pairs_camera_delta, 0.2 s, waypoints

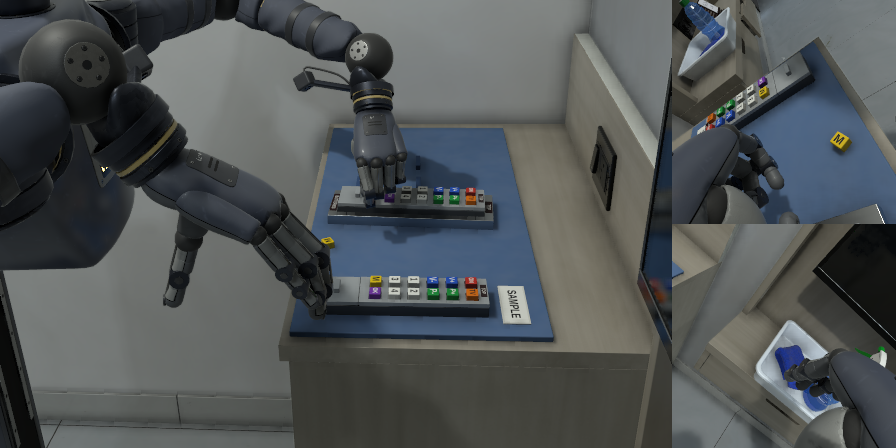R -75 56 721, 3 88 47, 100 -3 -1, 96, tips 15 -12 123, 21 106 124, 4 106 125, -13 107 122, -28 104 102. L 49 -32 1324, 3 90 44, -6 -44 90, 11, tips 18 -29 107, 17 -65 108, 6 -44 73, -10 -40 65, -21 -39 59. Base. Camera 643, -3 -88 -47

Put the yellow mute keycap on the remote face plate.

R: position x=+0 y=+0 z=+1 | L: position x=-51 y=+36 z=-33 rotation rx=-0.9 ry=-13.1 rz=-6.8 grip=+1 thumb thumb_x=+0 thumb_y=+1 thumb_z=-1 index index_x=+0 index_y=-1 index_z=+0 middle middle_x=+0 middle_y=+0 middle_z=+1 ring ring_x=+0 ring_y=+0 ring_z=+1 little little_x=+0 little_y=+0 little_z=+0 | base forward=+0 left=+0 turn_left=+0.0
